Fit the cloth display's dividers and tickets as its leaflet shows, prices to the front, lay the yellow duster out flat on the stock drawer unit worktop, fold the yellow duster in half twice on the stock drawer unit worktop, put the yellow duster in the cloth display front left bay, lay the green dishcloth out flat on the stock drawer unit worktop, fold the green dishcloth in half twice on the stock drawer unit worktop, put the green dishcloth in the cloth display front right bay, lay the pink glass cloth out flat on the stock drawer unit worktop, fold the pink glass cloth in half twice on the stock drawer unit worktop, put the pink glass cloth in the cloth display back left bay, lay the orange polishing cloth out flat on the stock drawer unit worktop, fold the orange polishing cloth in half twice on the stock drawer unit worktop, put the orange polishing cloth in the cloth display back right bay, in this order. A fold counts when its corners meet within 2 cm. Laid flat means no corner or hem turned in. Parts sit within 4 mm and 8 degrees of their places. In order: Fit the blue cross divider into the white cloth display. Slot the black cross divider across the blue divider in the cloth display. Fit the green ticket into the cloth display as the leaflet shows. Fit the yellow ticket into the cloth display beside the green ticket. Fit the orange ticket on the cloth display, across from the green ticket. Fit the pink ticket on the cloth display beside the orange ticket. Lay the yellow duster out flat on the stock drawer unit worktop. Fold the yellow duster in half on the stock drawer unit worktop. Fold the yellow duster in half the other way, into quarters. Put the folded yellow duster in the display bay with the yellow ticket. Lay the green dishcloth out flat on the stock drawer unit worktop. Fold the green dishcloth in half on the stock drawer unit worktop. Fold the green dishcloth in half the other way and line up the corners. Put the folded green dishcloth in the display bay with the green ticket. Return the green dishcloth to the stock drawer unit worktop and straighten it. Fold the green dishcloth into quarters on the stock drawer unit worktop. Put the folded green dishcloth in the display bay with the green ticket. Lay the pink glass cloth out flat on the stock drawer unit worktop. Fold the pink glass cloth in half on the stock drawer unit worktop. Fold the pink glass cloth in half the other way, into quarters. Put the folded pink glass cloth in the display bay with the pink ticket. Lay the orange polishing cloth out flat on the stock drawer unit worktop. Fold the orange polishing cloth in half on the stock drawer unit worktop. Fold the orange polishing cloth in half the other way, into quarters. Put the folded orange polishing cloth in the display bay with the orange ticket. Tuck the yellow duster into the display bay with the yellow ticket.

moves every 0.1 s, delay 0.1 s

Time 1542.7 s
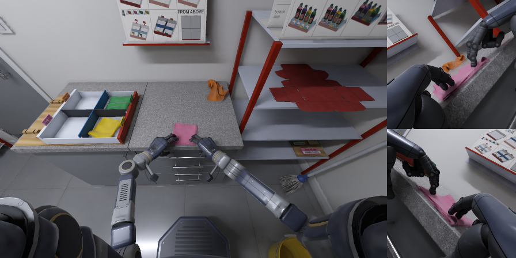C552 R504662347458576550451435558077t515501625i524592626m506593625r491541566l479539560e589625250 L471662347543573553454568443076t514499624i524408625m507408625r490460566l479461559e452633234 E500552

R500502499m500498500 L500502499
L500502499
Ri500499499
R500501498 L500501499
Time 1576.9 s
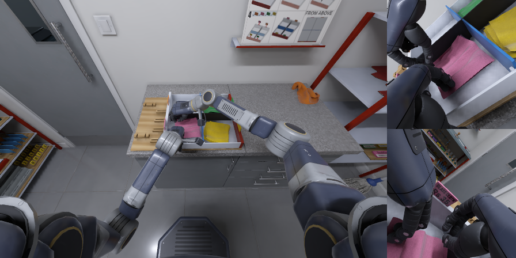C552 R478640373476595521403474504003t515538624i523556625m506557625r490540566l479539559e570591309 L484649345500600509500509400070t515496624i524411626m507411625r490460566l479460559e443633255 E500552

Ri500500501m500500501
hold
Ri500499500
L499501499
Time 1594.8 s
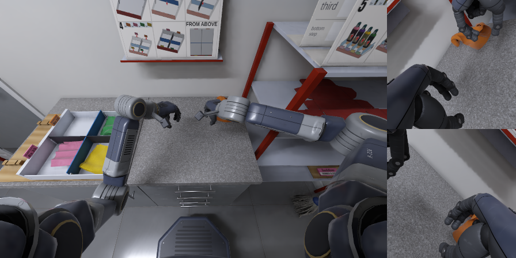C552 R519621359496599514475486596029t515525624i524569626m506569626r490540566l479539559e602571299 L477621353507599510443513419030t515475625i524431626m506431626r490460566l478461560e435625275 E500552

hold
hold
hold
R501502503500501500500
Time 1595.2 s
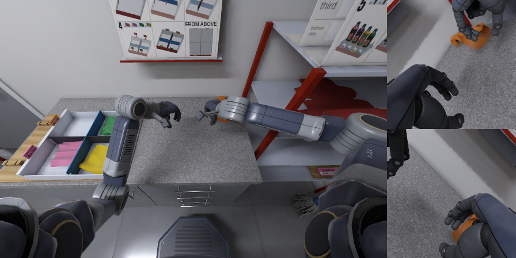C552 R519621359496599514475486596029t515525624i524569626m506569626r490540566l479539559e602571299 L477621353507599510443513419030t515475625i524431626m506431626r490460566l478461560e434625275 E500552

R505505508499502500500
R508508512499503500500
R509509515499504500500
R509510516499504499500
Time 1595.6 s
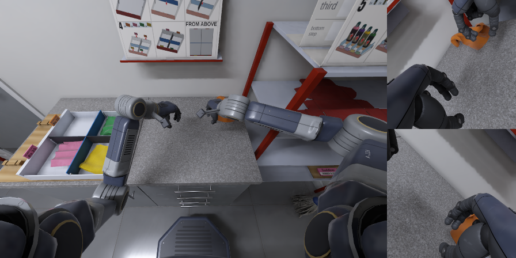C552 R522624364497599512479488597029t515525624i524569626m506569626r490540566l479539559e601573300 L477621353507599510443513419030t515475625i524431626m506431626r490460566l478461560e434625275 E500552

R509510516499504499500
R509510516499505500500e495501504
R509509516499505500500
R510509516499504499500
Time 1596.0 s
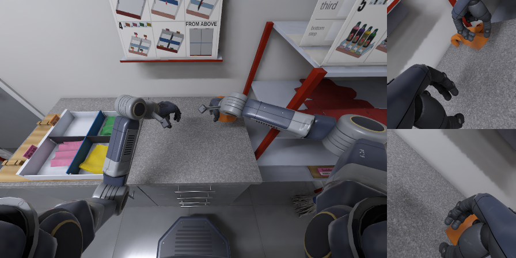C552 R526629372499599510486490598029t515525624i524569626m506569626r490540566l479539559e599573301 L477621353507599510443513419030t515475625i524431626m506431626r490460566l478461560e434625275 E500552

R510510515498504500500
R510512514498504500500
R509514513499504500500
R508516511499504500500
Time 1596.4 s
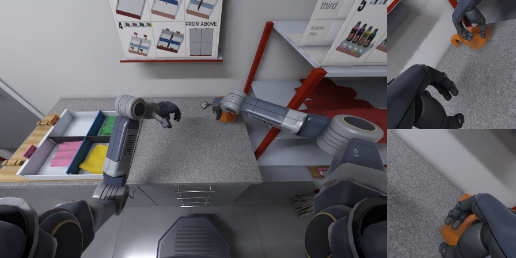C552 R530635378499600507492493599029t515525624i524569626m506569626r490540566l479539559e597576302 L477621353507599510443513419030t515475625i524431626m506431626r490460566l478461560e434625275 E500552

R509516510498504500500
R509516511498505499500e492504505
R508515511499504499500e491503505
R506512509499503500500e493504503
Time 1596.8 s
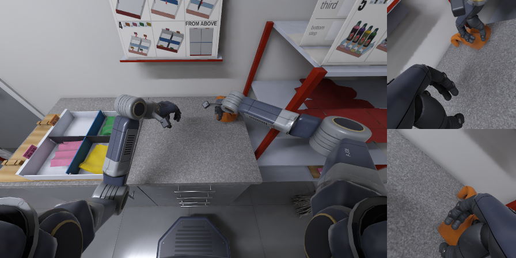C552 R534642383500600504498496600029t515525624i524569626m506569626r490540566l479539559e594578303 L477621353507599510443513419030t515475625i524431626m506431626r490460566l478461560e434625275 E500552

R504508505499502500500
R502504501
hold
hold
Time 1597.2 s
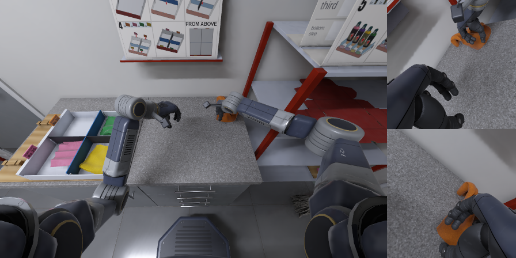C552 R535644385500600503500497600029t515525624i524569626m506569626r490540566l479539559e593579304 L477621353507599510443513419030t515475625i524431626m506431626r490460566l478461560e434625275 E500552

hold
R499499499e497513497
Re496525493
Re494529491
Re492529491
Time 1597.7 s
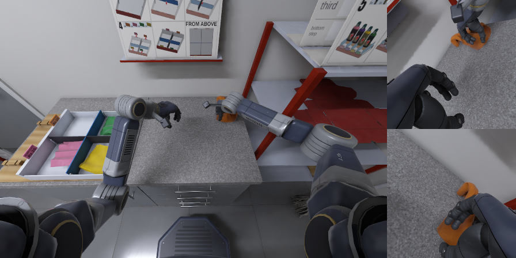C552 R535644385500600503500497600029t515525624i524569626m506569626r490540566l479539559e592588301 L477621353507599510443513419030t515475625i524431626m506431626r490460566l478461560e434625275 E500552

Re489528491
Re487526491
Re488520493
R500500499
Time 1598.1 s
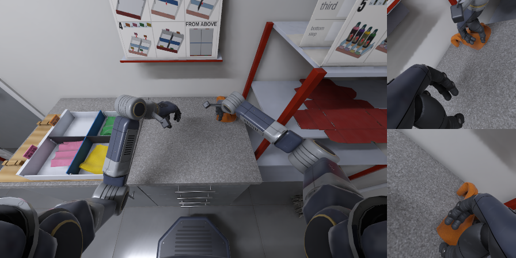C552 R535645385500600503500497600029t515525624i524569626m506569626r490540566l479539559e588597298 L477621353507599510443513419030t515475625i524431626m506431626r490460566l478461560e434625275 E500552

hold
hold
hold
R501501501
R503504503500501500500
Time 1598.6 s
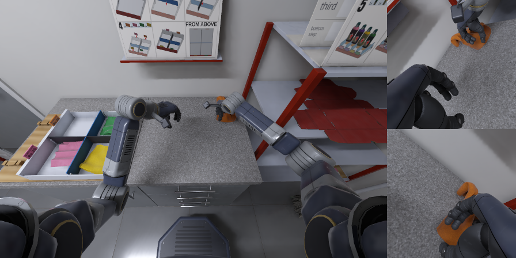C552 R535645385500600503500497600029t515525624i524569626m506569626r490540566l479539559e587599297 L477621353507599510443513419030t515475625i524431626m506431626r490460566l478461560e434625275 E500552

R505506505499501501500
R506507506
R506508506
R505509506499500500500
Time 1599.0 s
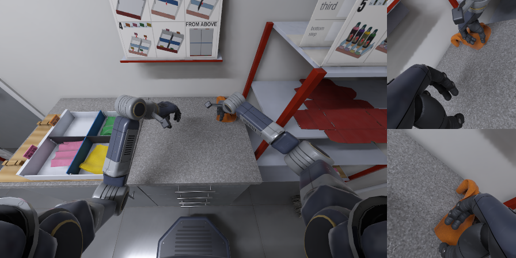C552 R538648388500600502501498600029t515525624i524569626m506569626r490540566l479539559e586599297 L477621353507599510443513419030t515475625i524431626m506431626r490460566l478461560e434625275 E500552

R504510504
R502510502
R501509500
R501507499
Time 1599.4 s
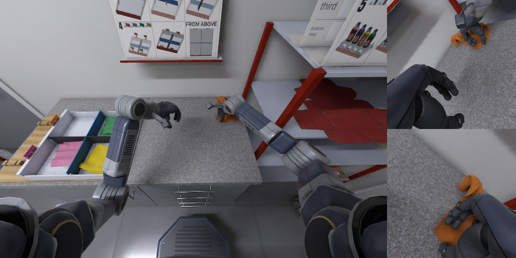C552 R539653390500600501500499600029t515525624i524569626m506569626r490540566l479539559e585600298 L477621353507599510443513419030t515475625i524431626m506431626r490460566l478461560e434625275 E500552

hold
hold
hold
R499500499
R499501499
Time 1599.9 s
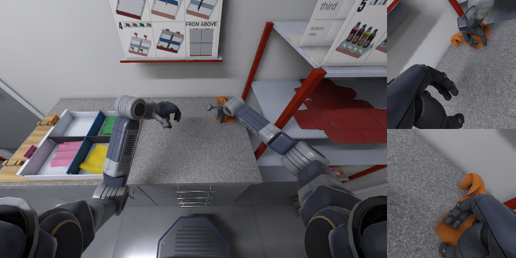C552 R539654390500600501501499600029t515525624i524569626m506569626r490540566l479539559e584601297 L477621353507599510443513419030t515475625i524431626m506431626r490460566l478461560e434625275 E500552

R500502499
R500503499
R500503499t501503499i500498499m500498499
R500502499t501509498i500495499m500495498r500500498l500500499
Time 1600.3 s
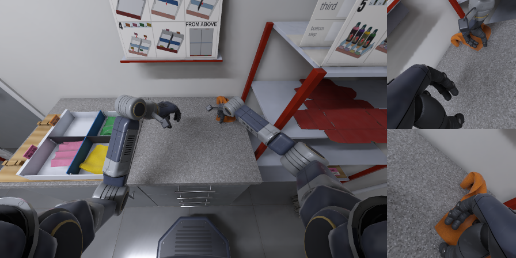C552 R539655390500600501500499600028t515525624i523568625m506569625r490540566l479539559e584601297 L477621353507599510443513419030t515475625i524431626m506431626r490460566l478461560e434625275 E500552

R500503499t501503500i500498500m500498500r500500499l501500500
Rt501508498i500496499m500496499r500500498l500500499
R500503498t501513496i499493498m500494498r500500497l500500497
Rt501514496m500493498l501500497
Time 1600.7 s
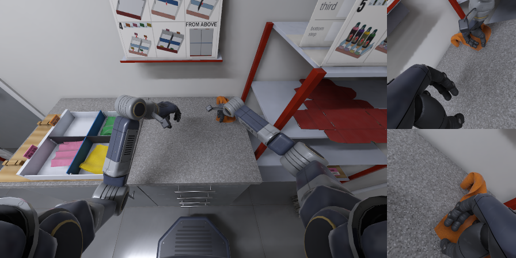C552 R539656390500600502500498600013t516535622i523563624m506563624r490540564l479539558e584601298 L477621353507599510443513419030t515475625i524431626m506431626r490460566l478461560e434625275 E500552

Rt500508498r500500497
R500502498t500507498i500496500m500496499r500500497l501501498
R500502498t500505499i500496500m500496499l500500498
R500503498t499486505i501505503m500505503r500500505l499500504
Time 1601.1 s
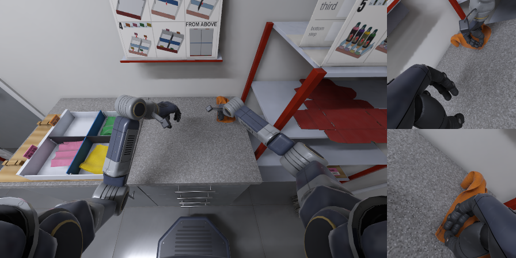C552 R539656390500600502500498600000t516546619i523557623m506557622r490540560l479540555e584601297 L477621353507599510443513419030t515475625i524431626m506431626r490460566l478461560e434625275 E500552

Rt499488505m500505503
Rt500497501i500503501m500500501r500501503l500500503
Rt499497502i501500501m500498501r500500501l500500501
Rt500499501i501502501m500500501
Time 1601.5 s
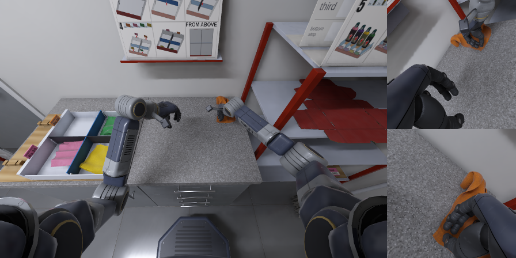C552 R539656391500600502500498600003t516540622i523557624m506558624r490540565l479539559e584601298 L477621353507599510443513419030t515475625i524431626m506431626r490460566l478461560e434625275 E500552

Rt501506499i500498500m500498499r500500498l500500499
Rt501514495i499494498m499494497r500500497l501500497
R500503498t501514495
Rm500495498r500500497l501501497
R500503497i499496499r500500497
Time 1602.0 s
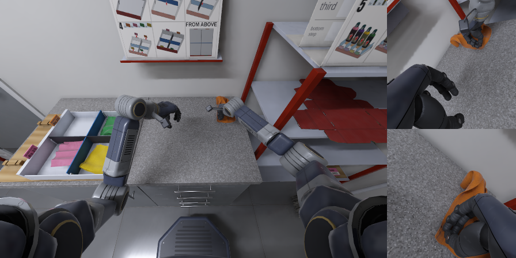C552 R539656390500600502500498600000t516547621i523555623m505554622r490540563l479539556e583601298 L477621353507599510443513419030t515475625i524431626m506431626r490460566l478461560e434625275 E500552

Rt501508497r500500497l500500498
R500499499500500500500t499494504i501501502m500500503r500500505l500499505
Rt499495504
Rt499497503i501499502m500499502
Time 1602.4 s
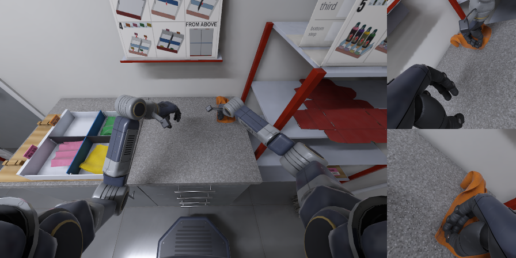C552 R539656391499600502500498600000t516545623i523555625m506554624r491540563l479539557e584601298 L477621353507599510443513419030t515475625i524431626m506431626r490460566l478461560e434625275 E500552

Rt500502501i500497501m500496501l500500501
Ri500495500m500495500
Rt499503500i500493499m500495500
R500503498499500499500i500495499m500498499
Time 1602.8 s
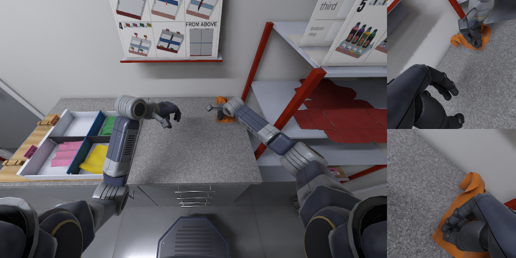C552 R539655391499600502500498600000t516544625i524553626m506551626r490540566l479539560e584601298 L477621353507599510443513419030t515475625i524431626m506431626r490460566l478461560e434625275 E500552

R500503498498500499500t500510496i498493497m500493497r500500499l500500499
Rt501520493i496489496m499489495r500500497l500500497
Rt502523491i496488495m499488494l501500497
Rr500500497
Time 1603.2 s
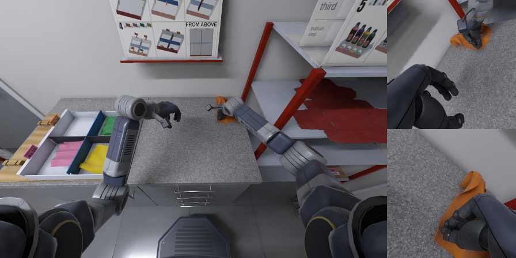C552 R539655391500600501500499600000t515546625i524550626m506548625r491540564l479539558e583601298 L477621353507599510443513419030t515475625i524431626m506431626r490460566l478461560e434625275 E500552

Rr500500497l501501497
hold
Rm502494497r499500497l500500498
Rr499500497l500500498
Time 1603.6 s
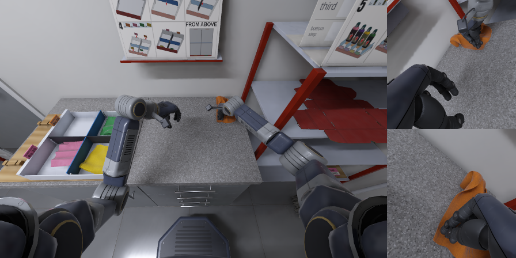C552 R539655391500600501500499600000t515550624i524550626m503544623r490540560l479540554e583601298 L477621353507599510443513419030t515475625i524431626m506431626r490460566l478461560e434625275 E500552

Rl500500498
Rr500501498l500501498
R499498496500499500500r500501498
R498492494l500501499
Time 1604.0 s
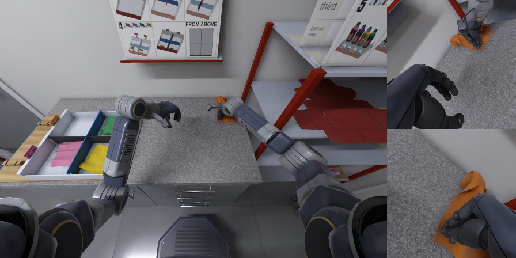C552 R539655390500600501500499600000t515550624i524550626m503544624r490541557l479540552e584601298 L477621353507599510443513419030t515475625i524431626m506431626r490460566l478461560e434625275 E500552

R497485493501498500500r500501499l500501499
R496481492502497500500r500502499
R495481490502497500500
R494483488501498500500
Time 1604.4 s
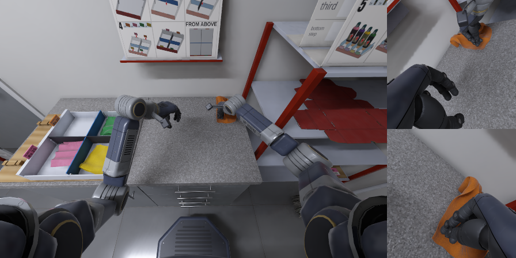C552 R537648387500600503496497600000t515550624i524550626m503544624r490542556l478541551e586601296 L477621353507599510443513419030t515475625i524431626m506431626r490460566l478461560e434625275 E500552

R492486487501498500500t500493501i499500500m503507502r500500502l500500501
R490488485501497500500r500499505l501499504
R490489484501497500500r500498506l501498506e505500497
R490489485502497500500t500499499i499496498m501503500r500499506e505499497
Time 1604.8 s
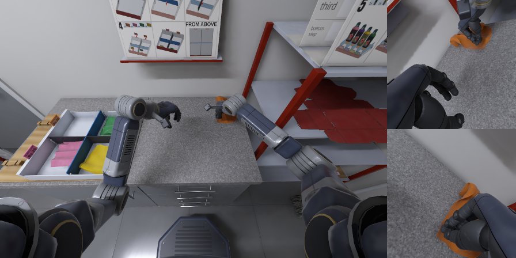C552 R533643381500600505493495600000t516547624i524552626m506546624r490541561l479540555e589602294 L477621353507599510443513419030t515475625i524431626m506431626r490460566l478461560e434625275 E500552

R490489485502497500500t500502499i499495498m500502500r500499503
R490489485501497500500t500507497i498493497m500500499r499500500
R490489484501497500500t501513494i497490496m500497498r500500497l500501498
R490489485501497500500t501512495l500500498
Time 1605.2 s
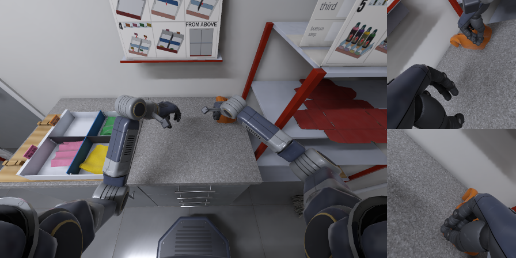C552 R529638375499600507488493599000t516549623i525552626m506546623r490541562l479540557e590602292 L477621353507599510443513419030t515475625i524431626m506431626r490460566l478461560e434625275 E500552

R492492488r500500497l500500498
R495494492500499500500t500510496m500497499r500500497l500501498
R497497495t500509496i497492497m500498499r500501498l500501498
Rt500508496r500501498l500501498
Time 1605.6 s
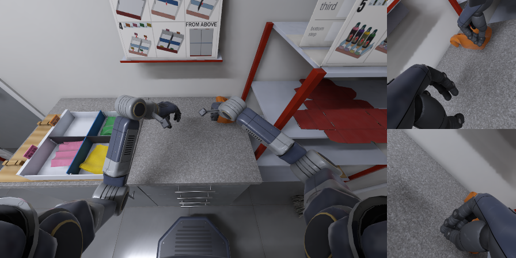C552 R526636371499600508486492599000t517549623i525551626m506546623r490541559l479541554e590603292 L477621353507599510443513419030t515475625i524431626m506431626r490460566l478461560e434625275 E500552

Rt500506497i497493497m500499499r500501499
Rt500507497
Rt500510496i496492497m500498499
Rt500512495i496491496m499497499
Rt500511495r500501499
Rt500509496i498491496m500498499
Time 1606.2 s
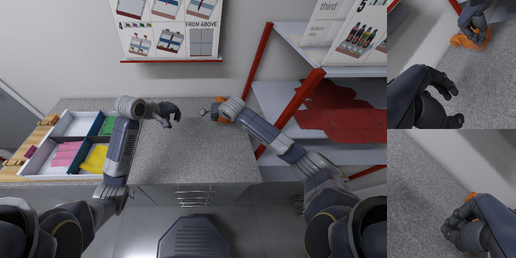C552 R526636371499600508486492599000t516549623i524552626m505545623r490542558l478541553e590603292 L477621353507599510443513419030t515475625i524431626m506431626r490460566l478461560e434625275 E500552

Rt501511495i498490496m500497498
R500499499t501512495
Rt501511496m500497499
Rm500498499l500500499
Rt500508496i496493497
Rt500504498i497494498m500500499r500500501l501500500
Rt500506498i497493498m500499500l501500501
Rt501510496i497490497m500498499
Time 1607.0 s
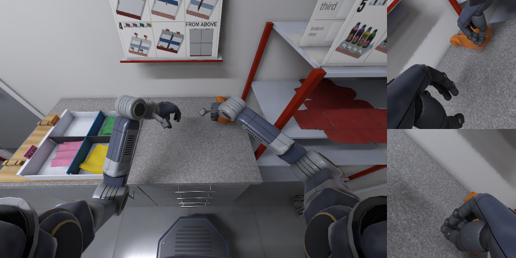C552 R526636371499600508486492599000t516549623i525552626m506546623r490542558l479541552e590603292 L477621353507599510443513419030t515475625i524431626m506431626r490460566l478461560e434625275 E500552

Rt500508497i497492497m500499500
Rt499501499i498495498m500502501r500499501l500500501
Rt499499500r500499502l500499502
Rt500501499r500499503l500499503
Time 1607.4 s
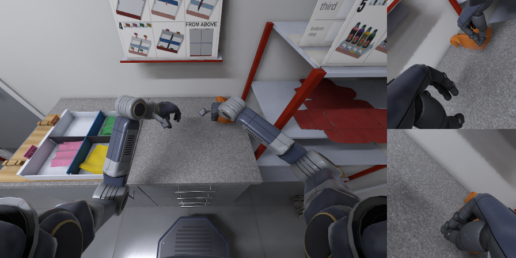C552 R526636371499600508486492599000t516548623i524551626m505545623r490542559l479541553e590603292 L477621353507599510443513419030t515475625i524431626m506431626r490460566l478461560e434625275 E500552

Rt500505498i498495498m501501501
Rt500506498r500500501l500500501
Rr500500499l500500499
Rt500503499i499496498m500503501l500500499
Rt499501500i499497499r500500501l500500501
Rt499501499
Rt500503498i499496498
